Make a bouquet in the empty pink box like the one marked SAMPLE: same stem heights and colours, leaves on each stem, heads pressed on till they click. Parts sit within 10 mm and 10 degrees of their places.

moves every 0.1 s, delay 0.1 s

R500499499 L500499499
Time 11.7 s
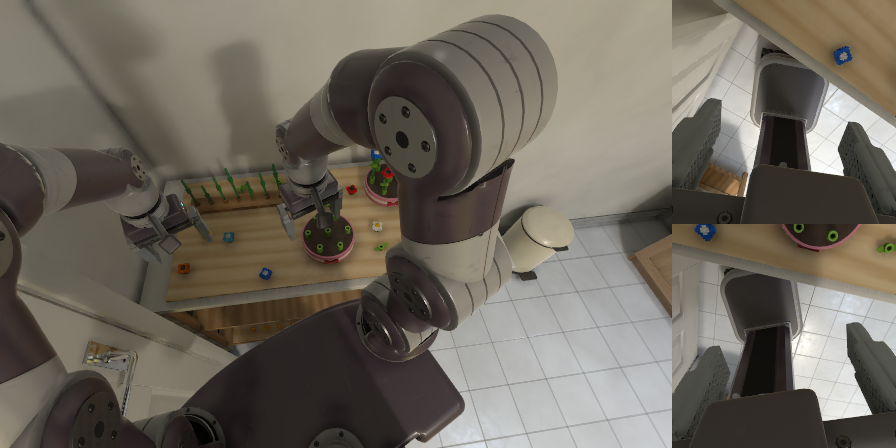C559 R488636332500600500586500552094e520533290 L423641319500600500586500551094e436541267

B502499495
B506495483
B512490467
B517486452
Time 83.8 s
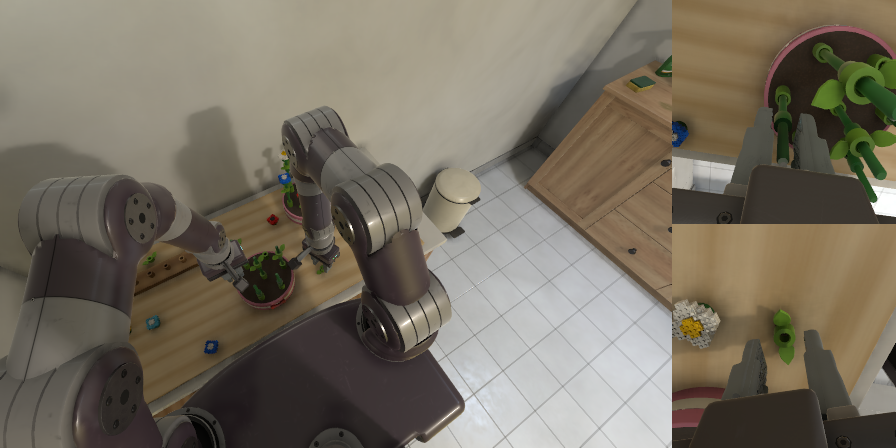C559 R490712341500600500581500441032e493585337 L436685323495600508586500551020e440565288

L495467501499500499500
L487464506498500499500
L476469513498500499500
L465480521498500499500
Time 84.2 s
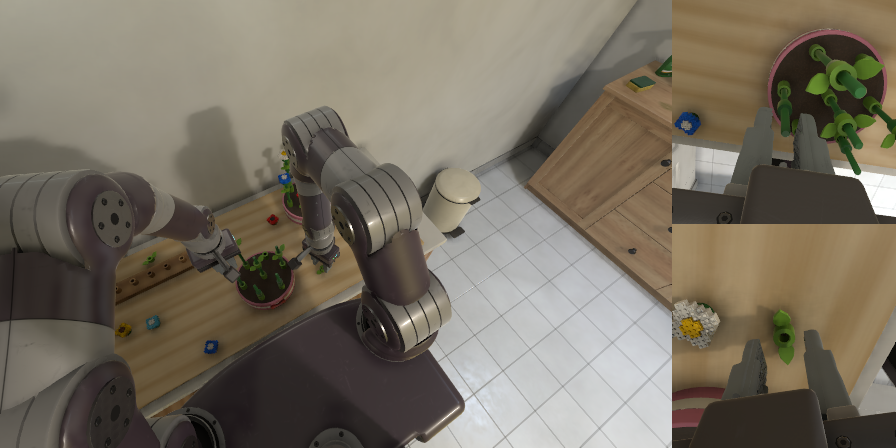C559 R490712341500600500581500441032e492585338 L432672326496600507586500551020e437557283

L458492525498500499500
L454501527498500499508
L455507527498500499500
L457511525498500500500
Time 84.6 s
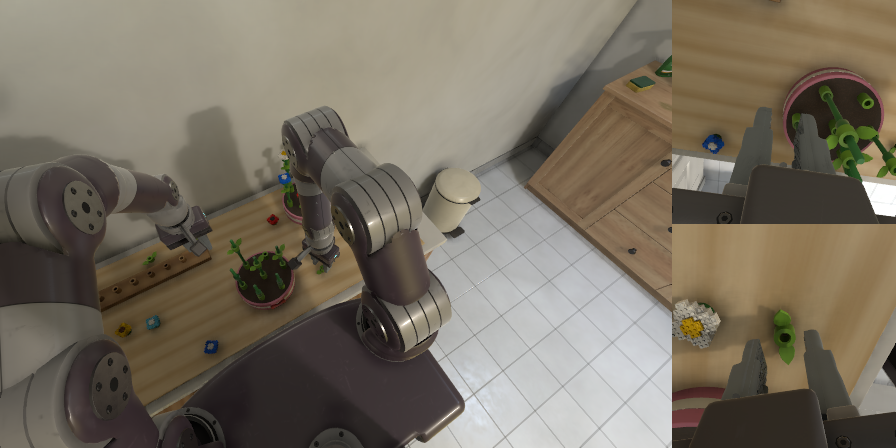C559 R490712341500600500581500441032e493585337 L414669337499600503586499551028e427564289

L460514523498500500500
L469515517499500500500
L481514510500500500500
L492510504
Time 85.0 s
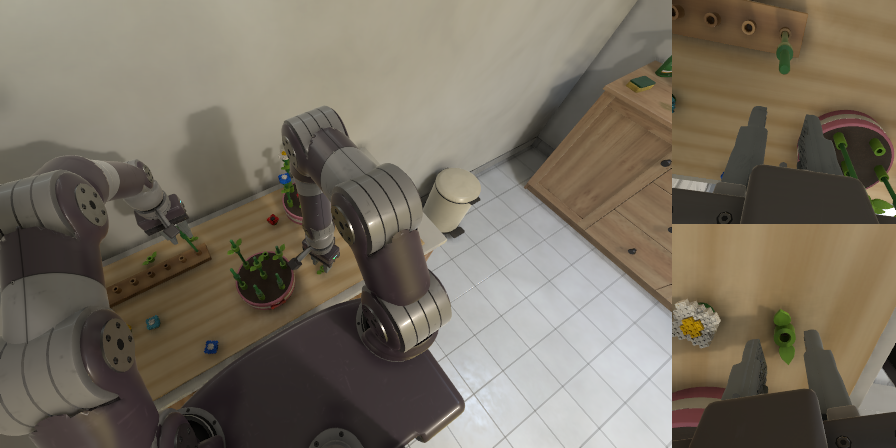C559 R490712341500600500581500441032e493585337 L399675346500600500586500551028e419576295

hold
hold
hold
L500500500
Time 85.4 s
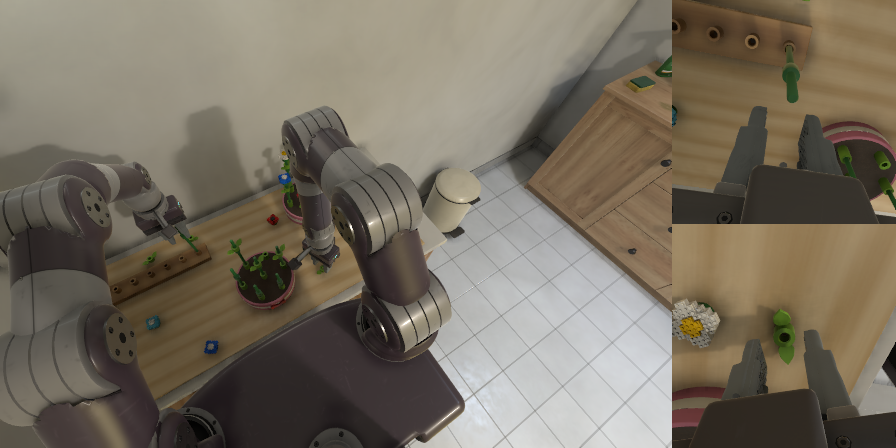C559 R490712341500600500581500441032e493585337 L398677347500600500586500551028e418577296

hold
hold
L499503502
L496508506
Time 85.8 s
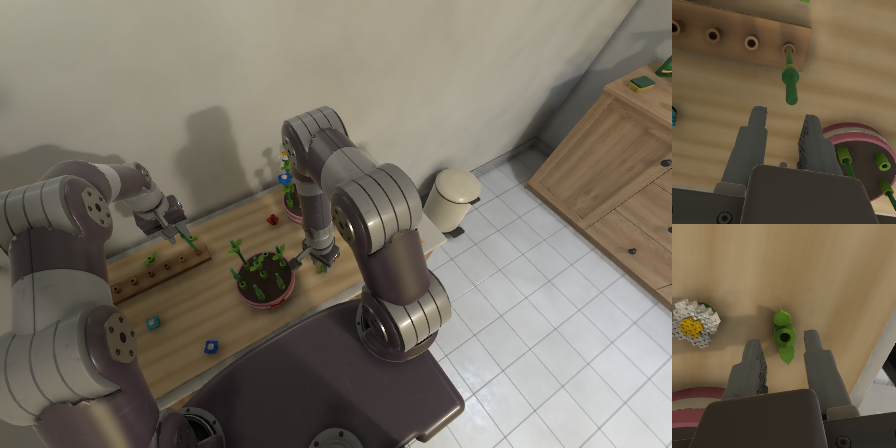C559 R490712341500600500581500441032e493585337 L398677347500600501586500551028e418578296

L494511509
L493511511
L494509510
L495507507
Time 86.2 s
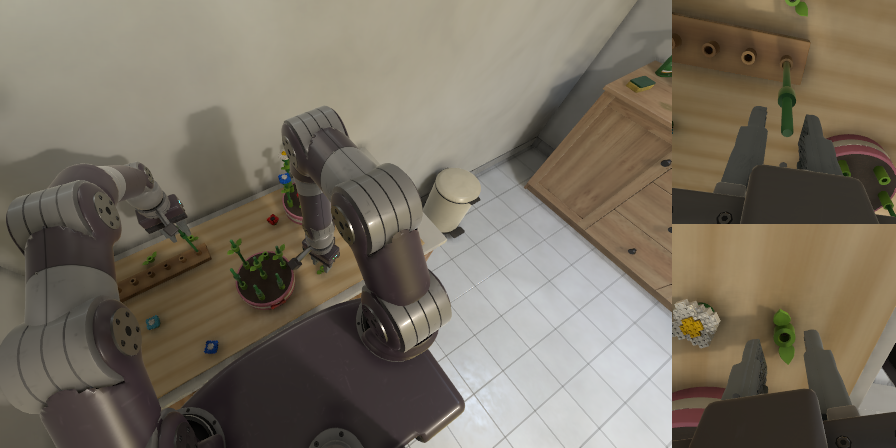C559 R490712341500600500581500441032e493585337 L396682352500600500586500551028e416585300

L497503504
L499501502
hold
hold
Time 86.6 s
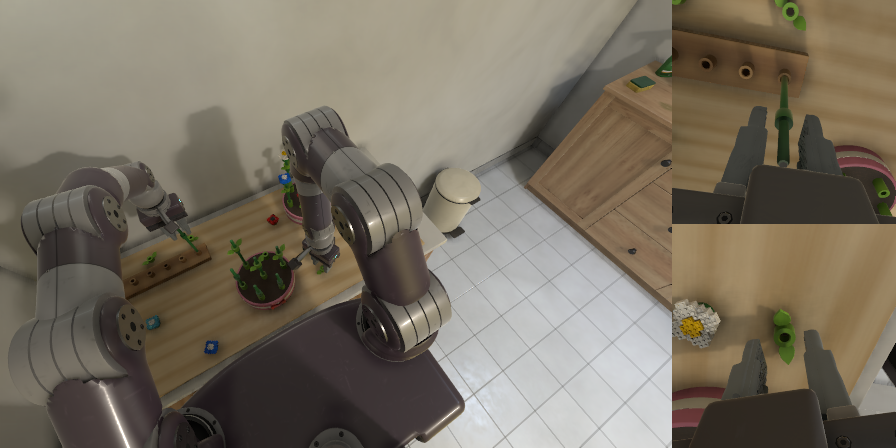C559 R490712341500600500581500441032e493585337 L394684354500600500586500551028e416587301

L500499499500500500472
hold
hold
hold
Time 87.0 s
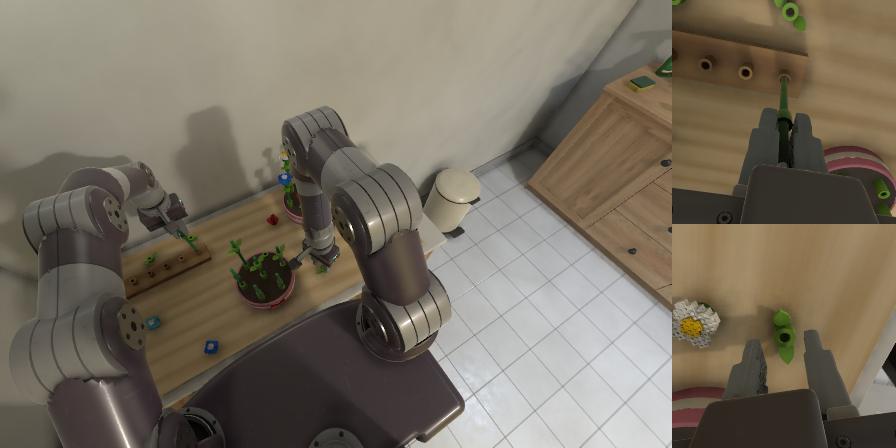C559 R490712341500600500581500441032e493585337 L394684354500600500586500551007e416587301

L501498499
L501493499
L500487499
L501482499
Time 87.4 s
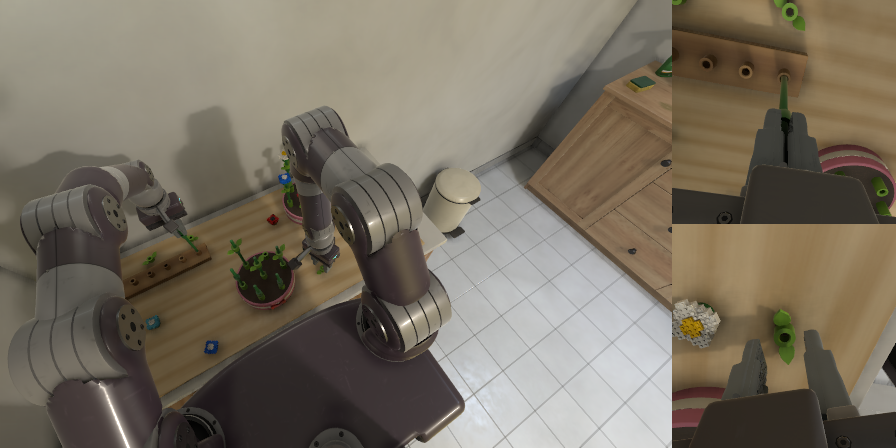C559 R490712341500600500581500441032e493585337 L394681354500600500586500551007e416586300

L503480500
L513483504
L525489508
L537493512
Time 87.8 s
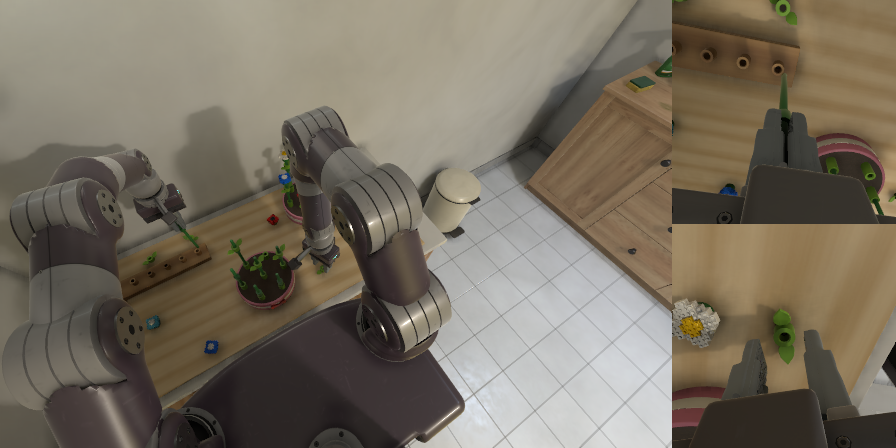C559 R490712341500600500581500441032e493585337 L400675356500600500586500551007e420581300

L545495511
L549494504
L550492495
L550490487
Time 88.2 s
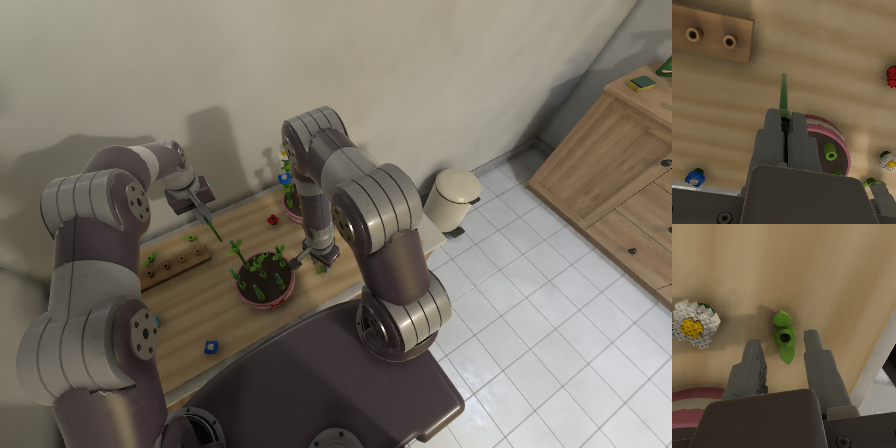C559 R490712341500600500581500441032e493585337 L420672358500600500586500551007e431577300

L547489482
L546489480
L545489480
L539491482
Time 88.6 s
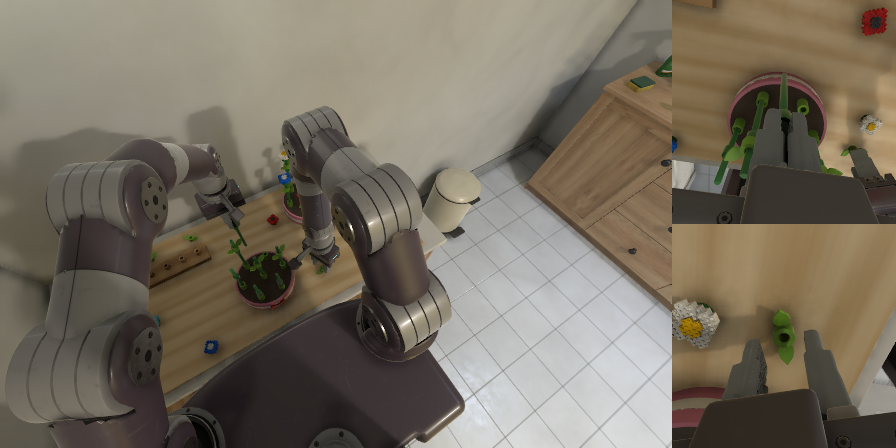C559 R490712341500600500581500441032e493585337 L440668350499600501586500551007e442568296

L529493485
L518497490
L508501495
L503502498
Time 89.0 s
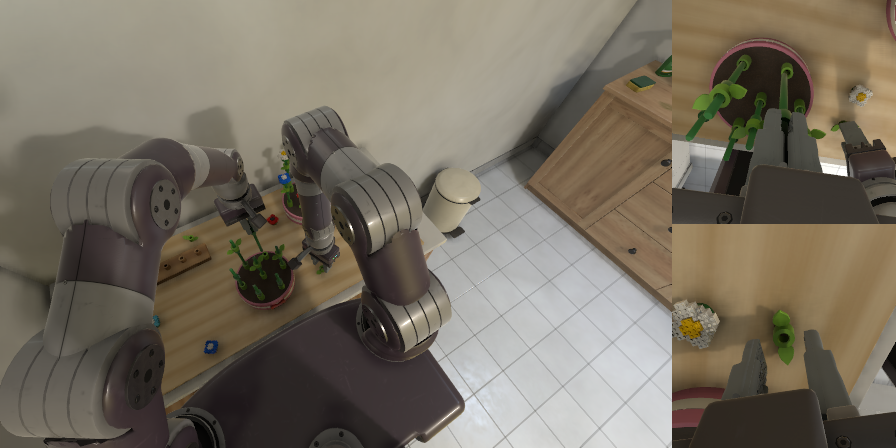C559 R489712341500600500581500441032e492585337 L449667346500600500586500551007e446565293

hold
hold
hold
L500503499
L501507500
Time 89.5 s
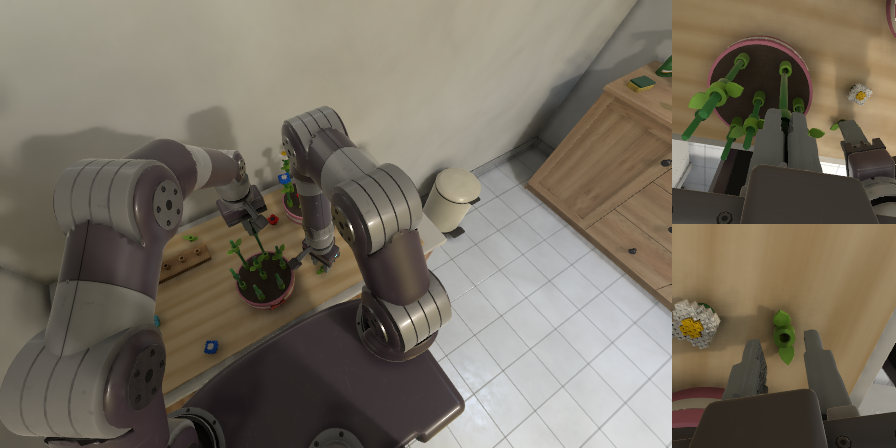C559 R490712341500600500581500441032e492585337 L449668346500600500586500551007e446565294

L501508500
L500507499
L500507498
L500508498
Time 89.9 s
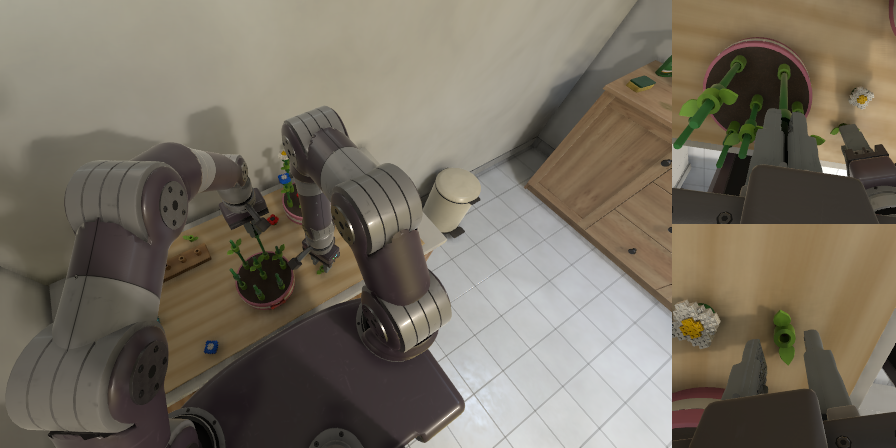C559 R490712341500600500581500441032e493585337 L449672346500600500586500551007e446568295

L500509499
L500511499
L500510499
L500508499
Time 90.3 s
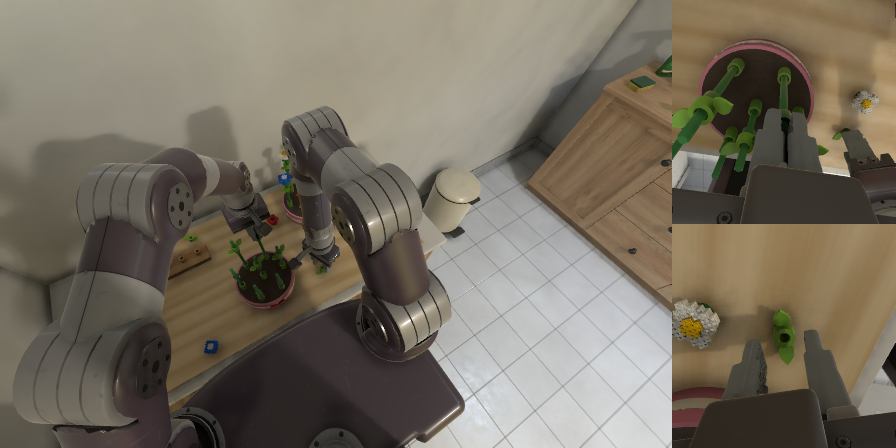C559 R490712341500600500581500441032e493585337 L449676346500600500586500551007e447570297

hold
hold
hold
L499500499500500500513
hold
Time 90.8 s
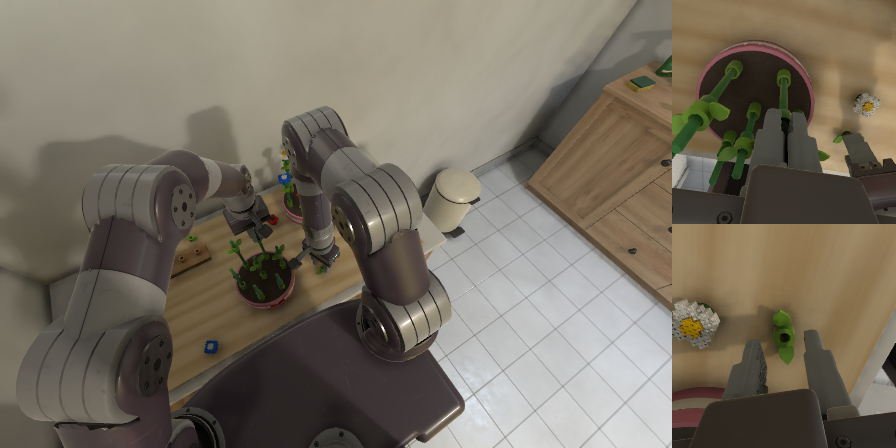C559 R490712341500600500581500441032e492585337 L449677346500600500586500551009e447571297

hold
hold
L500495498
L500489498
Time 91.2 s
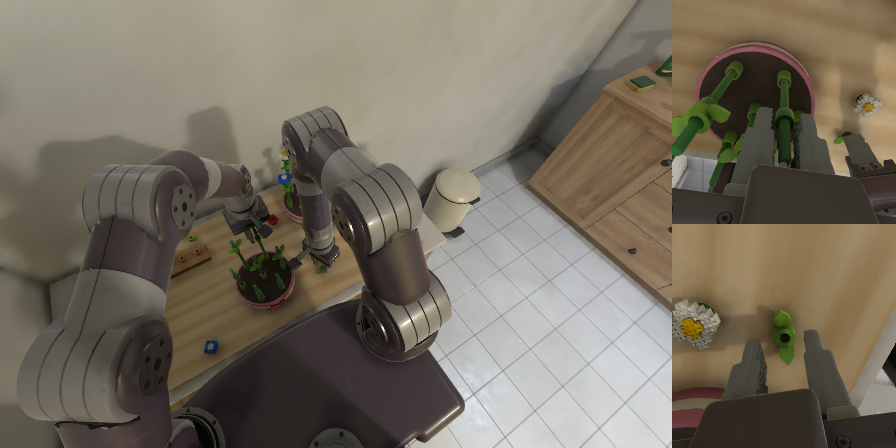C559 R490712341500600500581500441032e493585337 L449678346500600500586500551020e447571297

L499478499501498500500
L497465500502495500500
L490462502502492500500
L481471505502490500500
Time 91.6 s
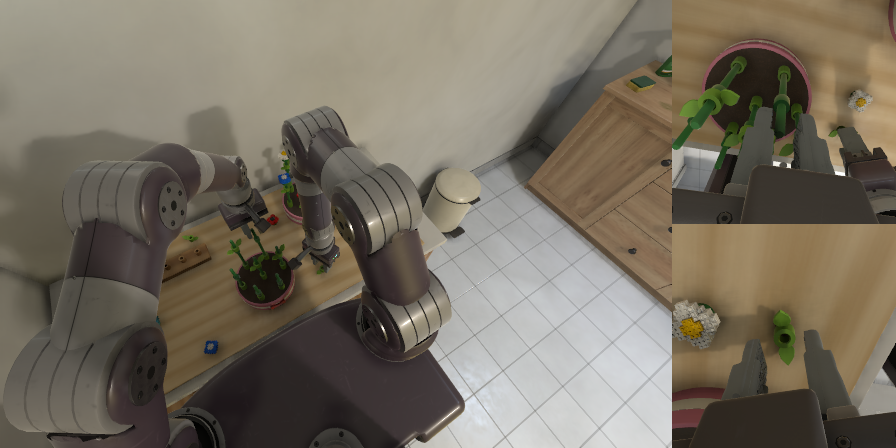C559 R490712341500600500581500441032e492585337 L448666347500600502583499555020e445563292

L471488508502489500500
L461504512503487500500
L457519513503485500508
L457528512504485501500
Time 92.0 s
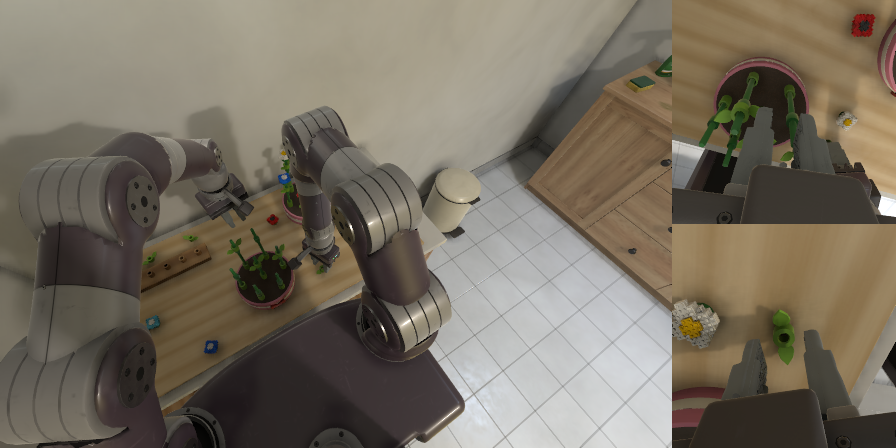C559 R490712341500600500581500441032e492585337 L434664352500600506572496570020e437566294

L458533512504484501500
L459536511504484501500
L460537511504484502500
L460537512505484503500
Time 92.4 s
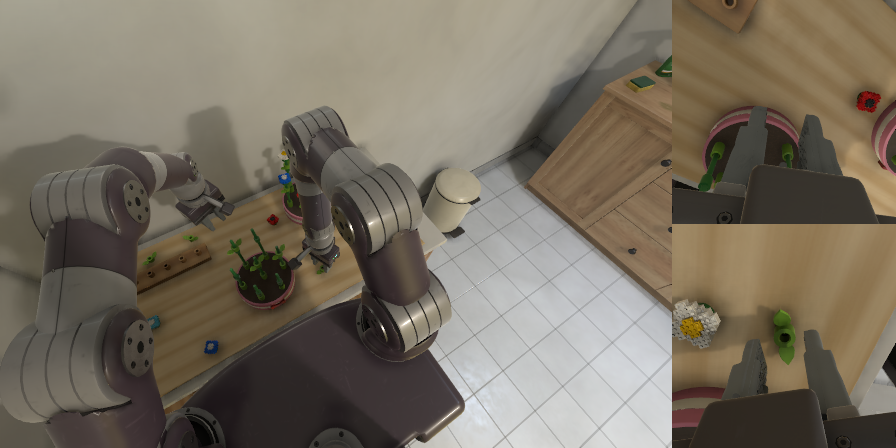C559 R490712341500600500581500441032e493585337 L417678357497599510554493584028e428579300

L460537512505484503500
L461536511504484502500
L461536511504484502500
L460537511504484503500
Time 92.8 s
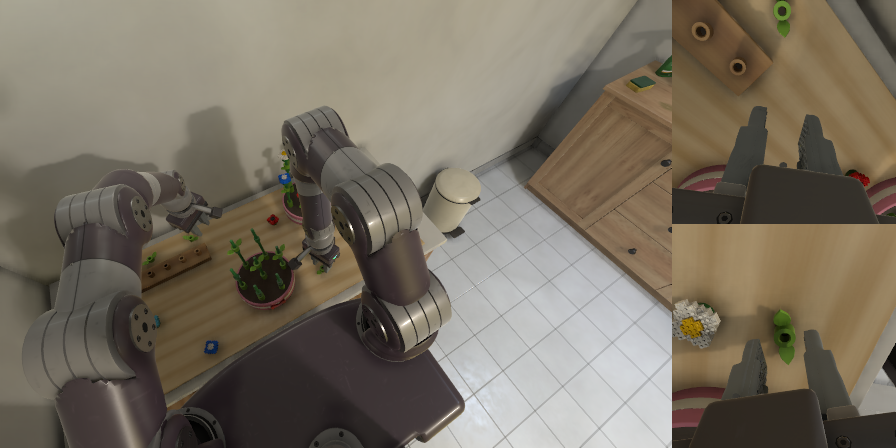C559 R490712341500600500581500441032e493585337 L400694363492599513532490594028e419596304

L464534510504486503500
L470529508503488503500
L479521505503492503500
L490514502502496502500
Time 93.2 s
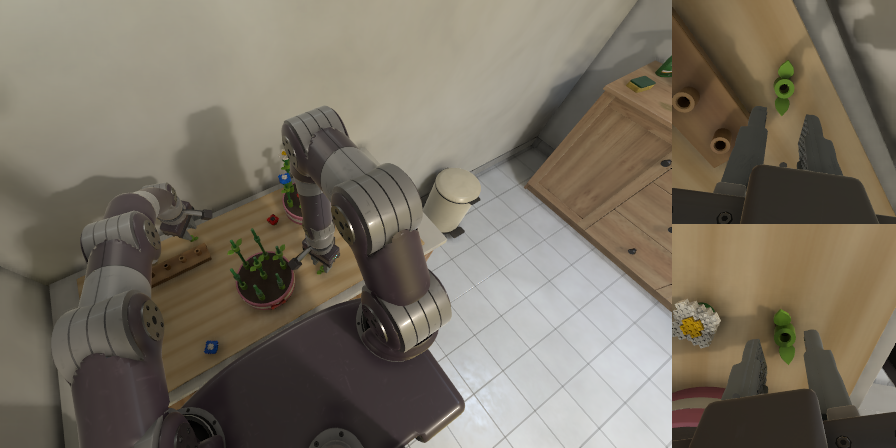C559 R490712341500600500581500441032e493585337 L385708367486598515514487598028e415614305

L497507501501498501500
hold
L500500499
hold
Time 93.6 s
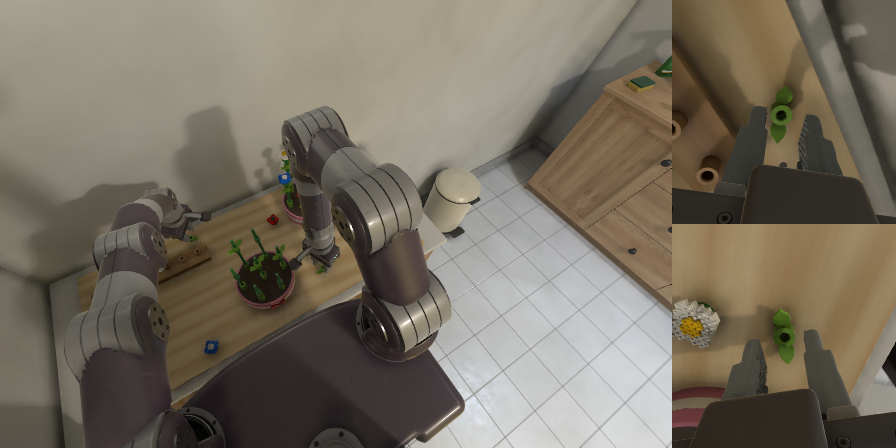C559 R490712341500600500581500441032e493585337 L383711368484598515511486598028e414617305

hold
L500505499
L499511499501499500500
L499514499
L498513500
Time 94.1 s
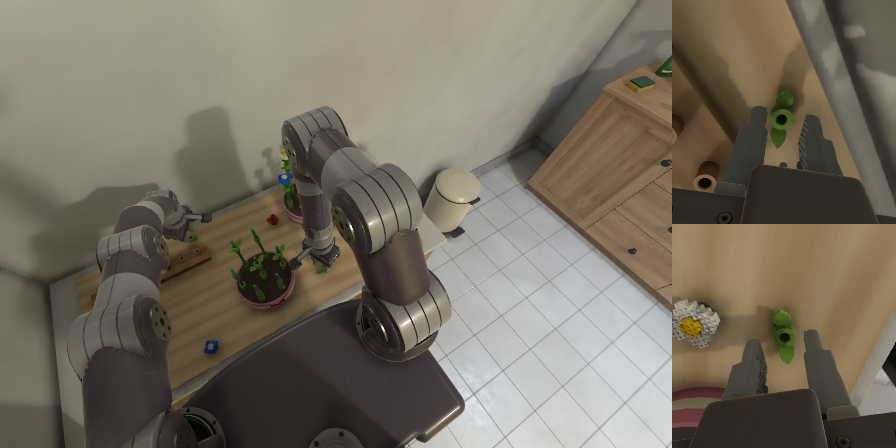C559 R490712341500600500581500441032e493585337 L383714368484597516510486598028e414622304

L499509500
L500505499
L500501500
hold
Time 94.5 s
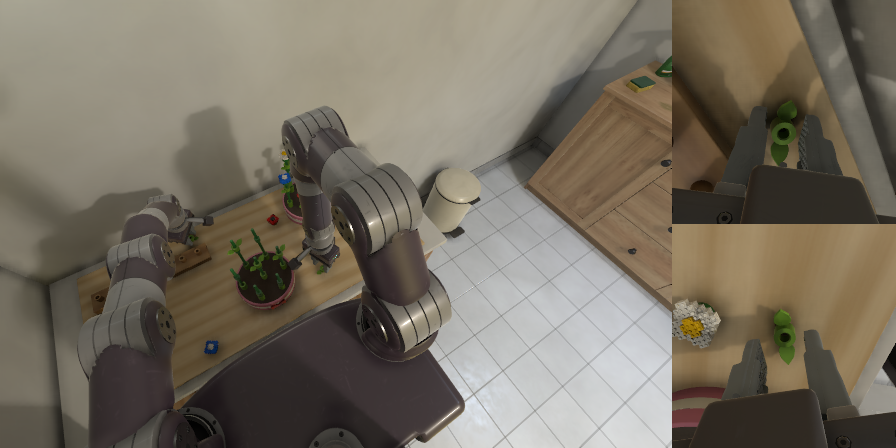C559 R490712341500600500581500441032e493585337 L383718369484597516510486598028e414627304

hold
L500499498500500500472
hold
L501500498
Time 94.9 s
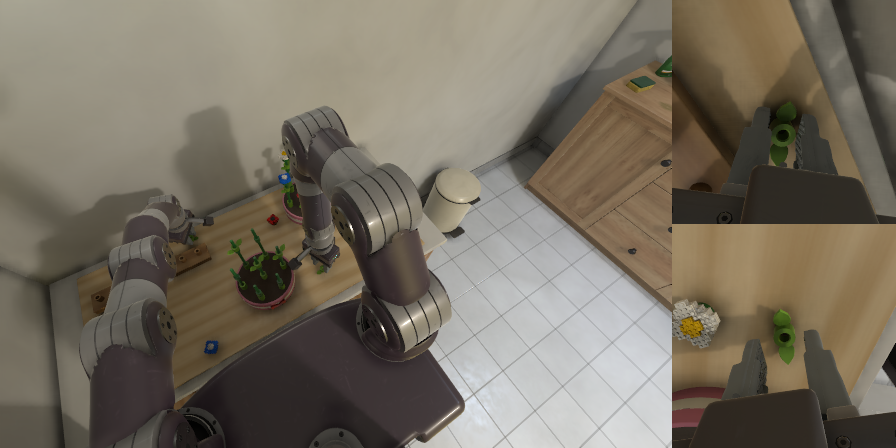C559 R490712341500600500581500441032e493585337 L382718369484597516510485598018e414627304

hold
L501499499
L501495499
L502489498
L504484495500504500500
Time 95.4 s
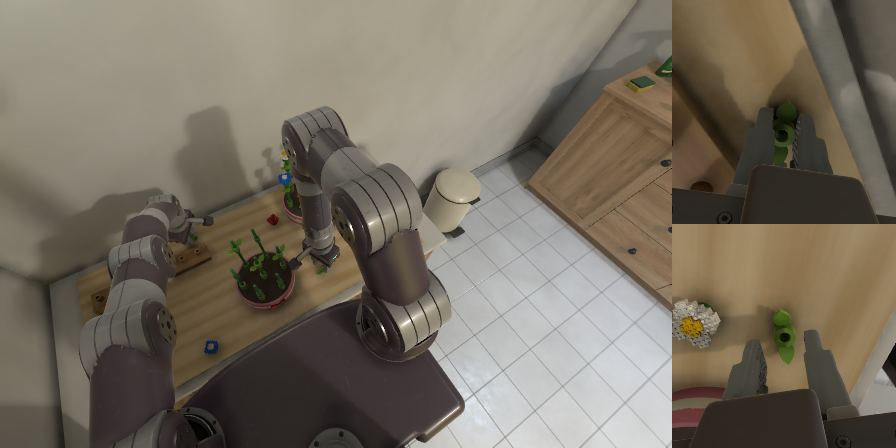C559 R490712341500600500581500441032e493585337 L383717369484597516510485598018e414624304

L508482491499510500500
L512480486498515500500
L514478483498517500500
L515478483498519501500
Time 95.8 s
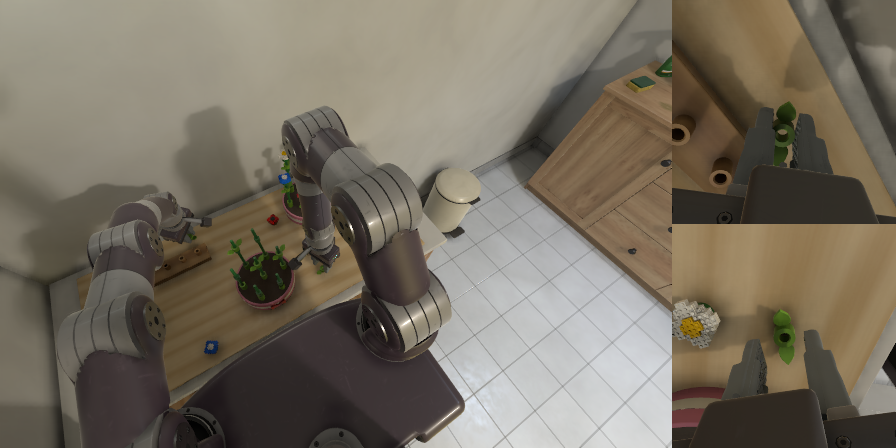C559 R490712341500600500581500441032e493585337 L386709365487598517526487596018e414608304

L515478483498519501500
L515478482498519500500
L515479482498520500500
L515479483498520500500
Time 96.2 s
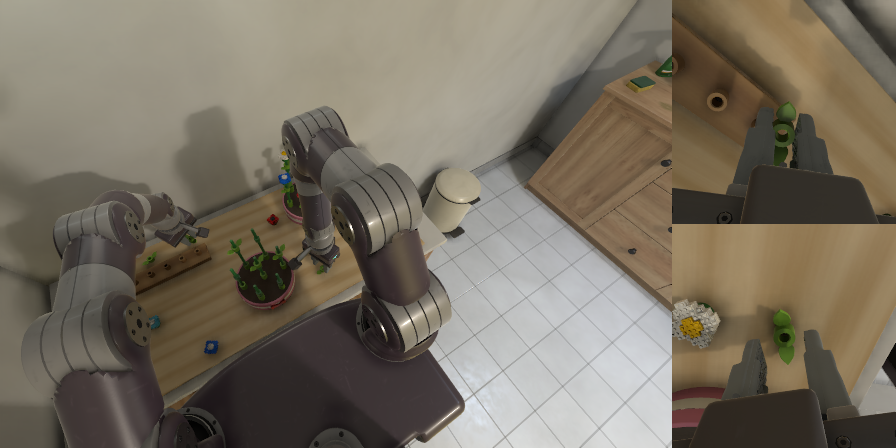C559 R490712341500600500581500441032e493585337 L392700357490598519552489585018e416593300

L515479483498520500500
L515479482499519501500
L516479482499519501500
L516479482498519501500
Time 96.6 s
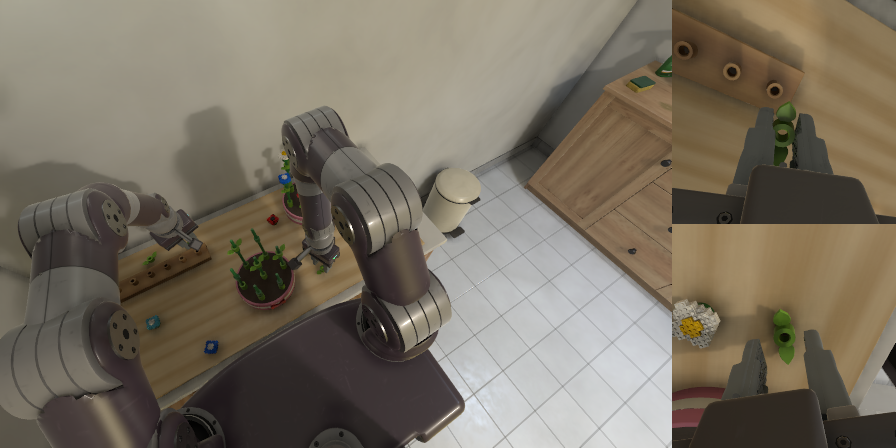C559 R490712341500600500581500441032e493585337 L399691350494598520574491566018e419581296

L516480483498520501500
L516480483499520501500
L516480483499519500500
L517480483499519501500
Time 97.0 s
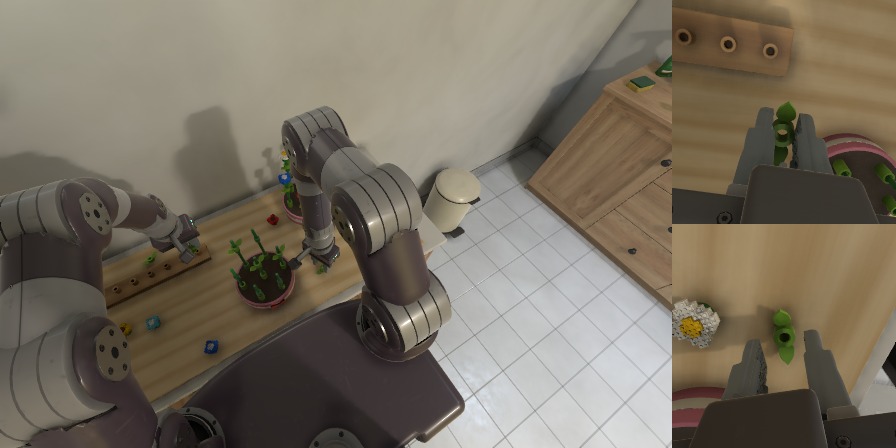C559 R490712341500600500581500441032e493585337 L405683343498598519590493543018e422571290

L518480483499520501500
L519480483499520501500
L519482484499519501500
L520482484499520501500
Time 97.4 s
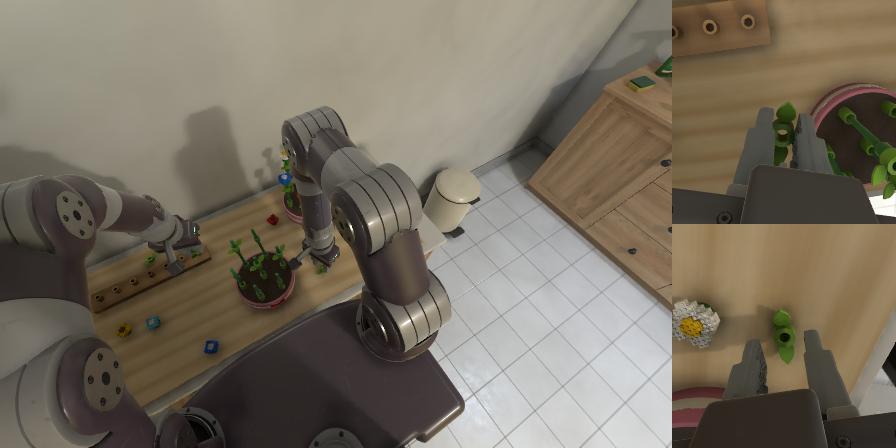C559 R490712341500600500581500441032e493585337 L413675336502598519599496515018e426563284

L521483484499520501500
L523485486500519501500
L526488487500519501500
L528492490500520501500
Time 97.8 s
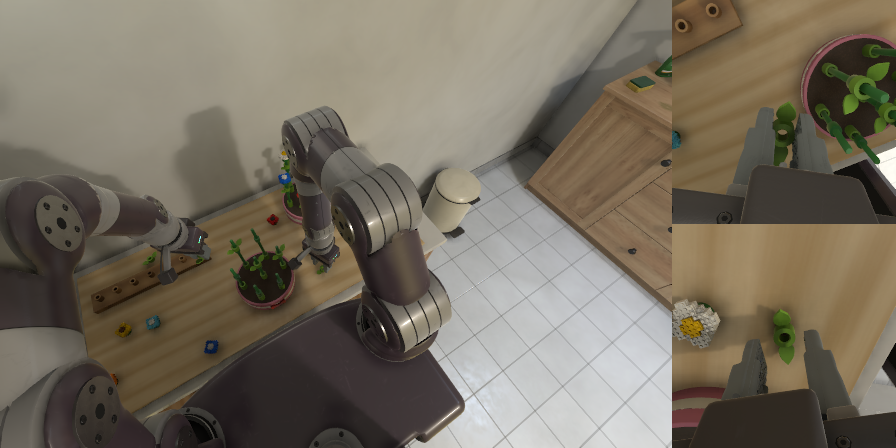C559 R490712341500600500581500441032e493585337 L422669329504598518599498486018e431556278

L529496493500520501500
L529499495500519501500
L528500495500517501500
L519502496500512500500
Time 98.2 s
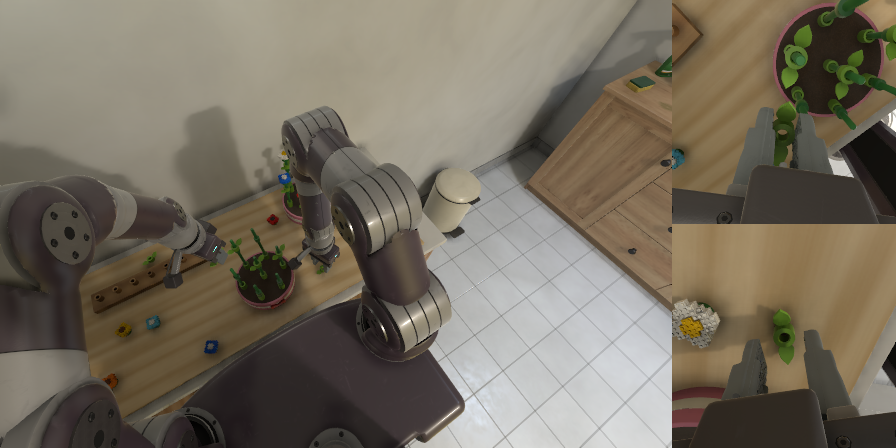C559 R490712341500600500581500441032e493585337 L434667326507598516591500459018e437555276

L509503498500506499500
L503502499
hold
hold
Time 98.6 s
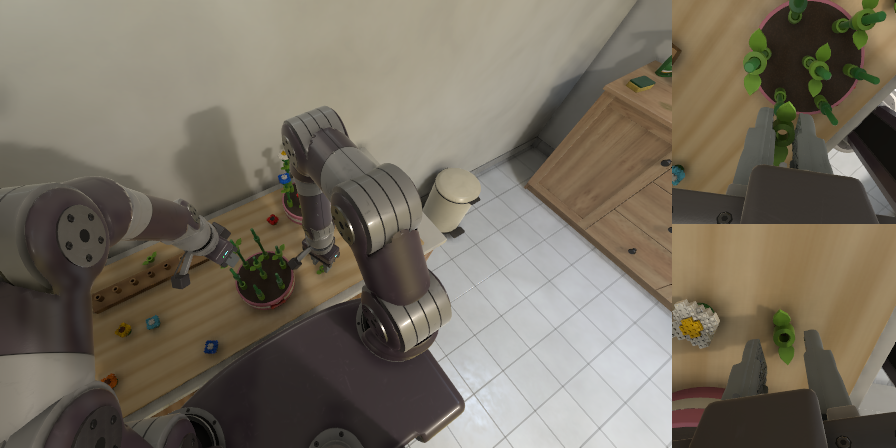C559 R490712341500600500581500441032e493585337 L438669326509598515587500451018e438555277

hold
R500505499500503500500 L499505496
R500511499500505500500 L497510493
R500513499500504500500 L497510494
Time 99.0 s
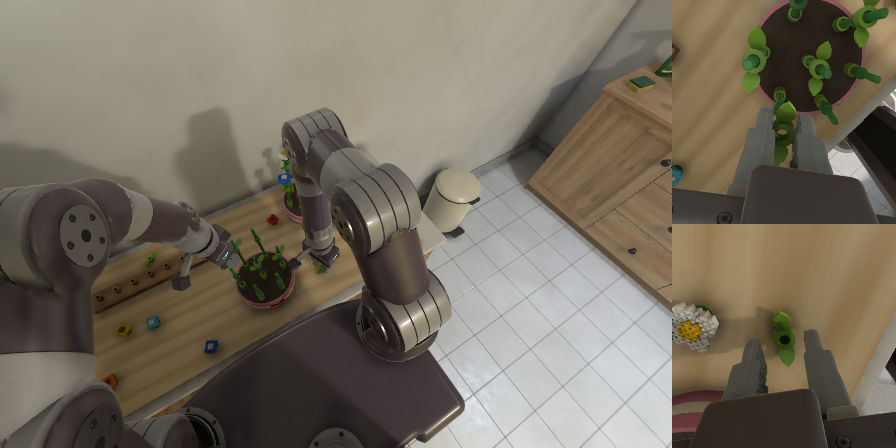C559 R489714341500600500579500438032e492587338 L437671325509598515587500451018e437557278

R500513499 L498507495
R500510499 L500505497
R501505499 L500505498
R501502499 L500507499
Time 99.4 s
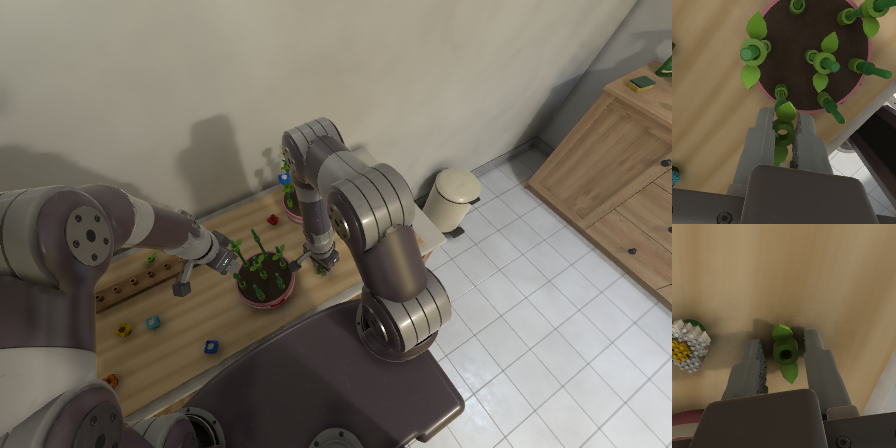C559 R490719341500600500578500437032e492592339 L437674324509598515587500451018e437558278

L500509499
L501512499
L500515499
L500517499
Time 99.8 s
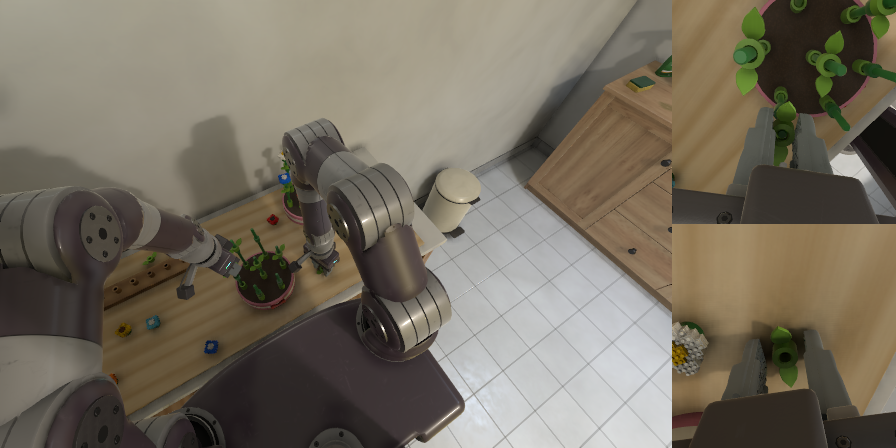C559 R490719341500600500578500437032e492592339 L437679324509598515587500451018e436562281

L500518499
R500499499 L500515499
L500509499
hold
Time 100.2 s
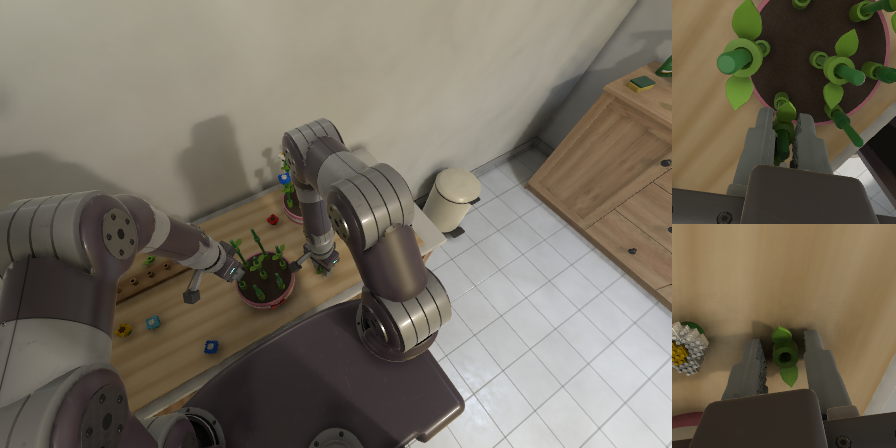C559 R490719341500600500578500437032e492592339 L437686324509598515587500451018e436567284

hold
hold
R500499499500500500468 L501500499500500500510
hold
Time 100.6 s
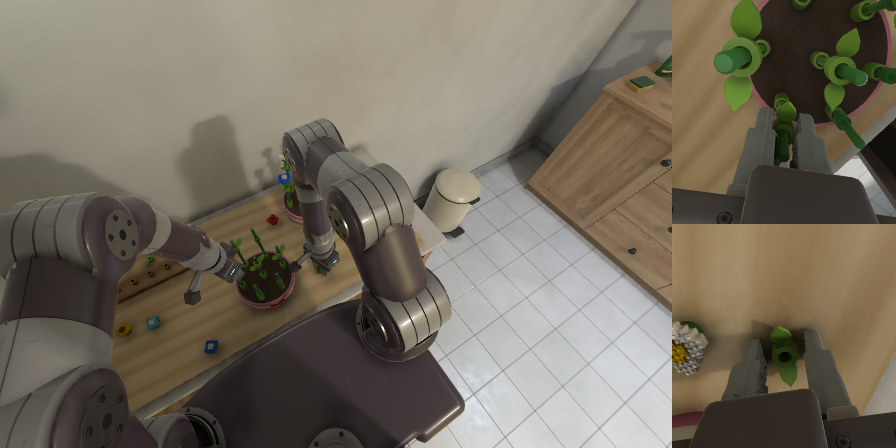C559 R490719341500600500578500437018e491592339 L437686324509598515587500451018e436567284

hold
hold
hold
hold
L500498499
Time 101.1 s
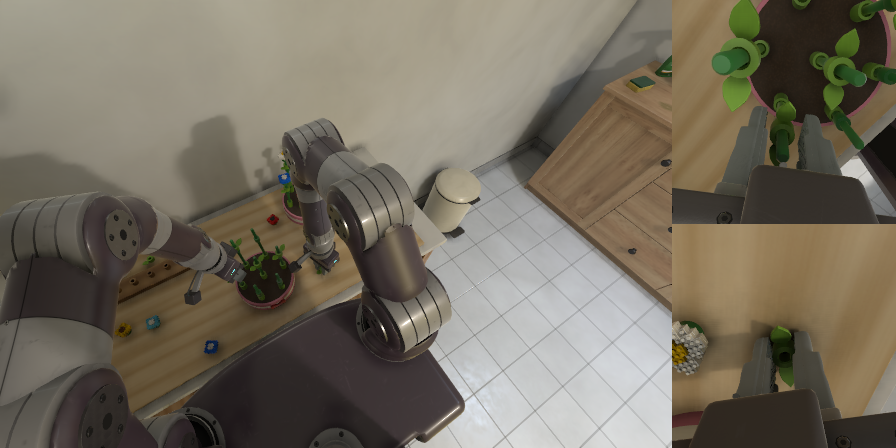C559 R490719341500600500578500437018e492592339 L437686324509598515587500451028e436567284

R500494499 L500492499
R500488498 L500484499
R497483494500499500500 L498472498500500501500
R493477490 L494465496
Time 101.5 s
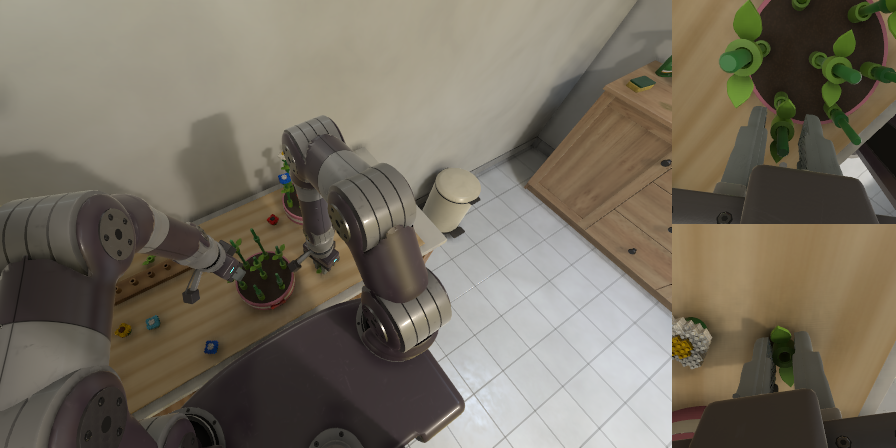C559 R489716341500600500578500437018e491588337 L437681323509598515587500451028e436562281

R488469484500498500500 L486472493500501501500
R483463479500496500500 L478485489500501502500
R481460476500496500500 L469504486500500502500
R480459476500496500500 L462520486500500502500
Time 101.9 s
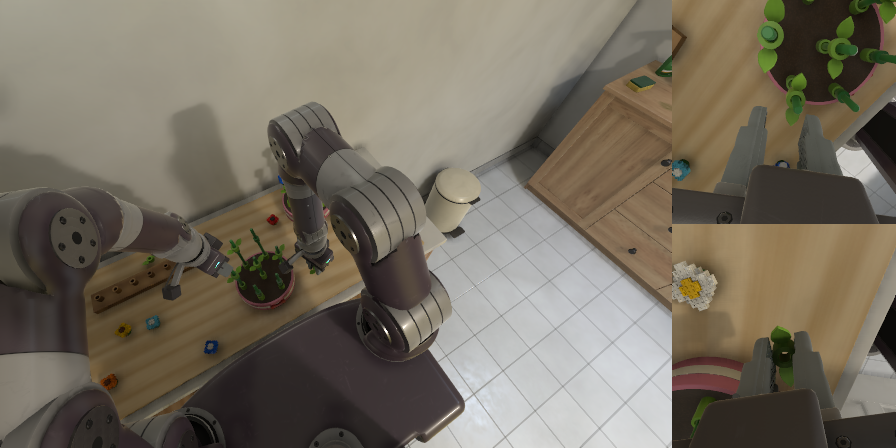C559 R483702334500600501580501441018e488573327 L429672321507599516587502451028e433557276

R478459476499496500500 L456529490499500503500
R476461477499496499500 L454531497499500503500
R471463478499496499500 L453530505500500503500
R467468480500497500500 L453527512500500504500
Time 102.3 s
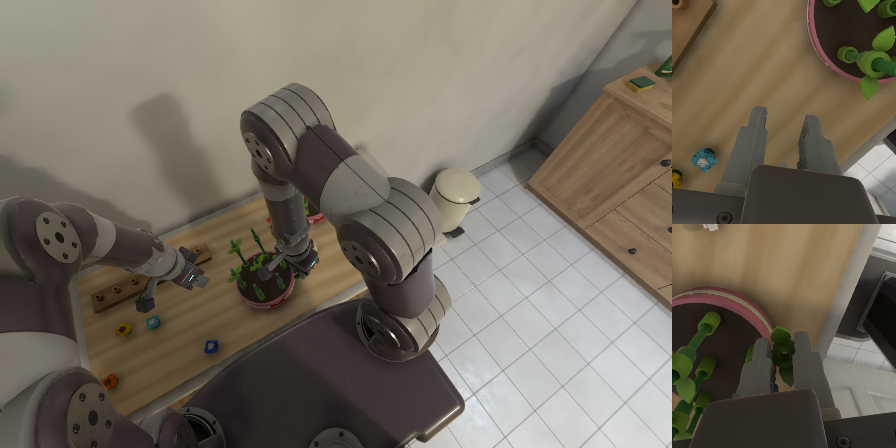C559 R474685324500600501584500445018e486558312 L411684319504599515587504450028e421568281

R463477485500497500500 L453524517500501504500
R460487492499496500500 L454522521501501504500
R461495497499497500500 L454521525501500504500
R468500500499498500500 L455519527500500504500
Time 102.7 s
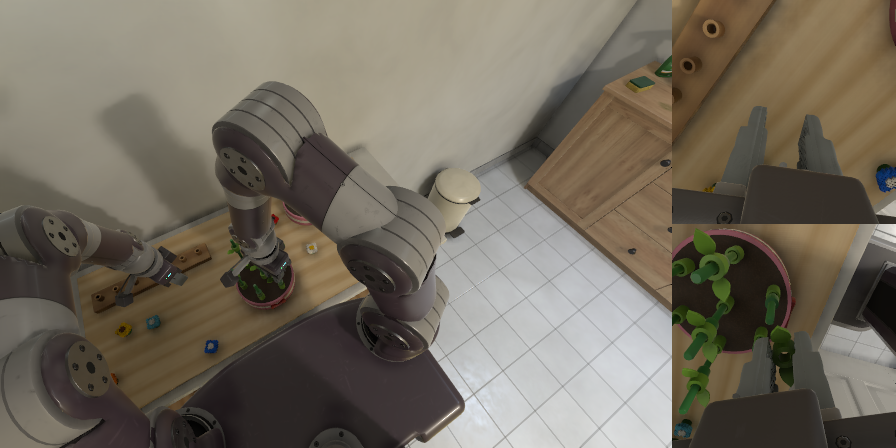C559 R458677319500600501586500450018e482556305 L391695327500599515586507449028e409582287

R480502500 L456518528500500504500
R491503499500499501500 L455518529501500504500
R498502499 L457517529501500503500
L458517528501500503500
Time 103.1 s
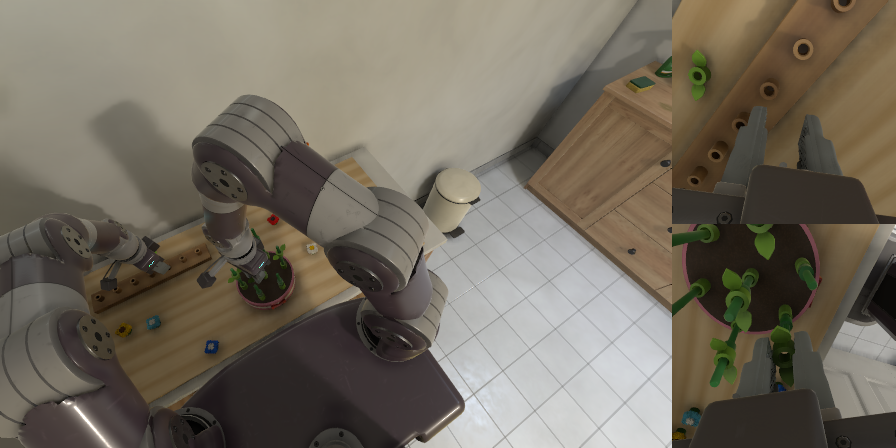C559 R450678318500600500587500451018e479558305 L372703339497599514585510449028e401599292

R501500500 L463516525501500504500
L470514520
L483510512
L494507505
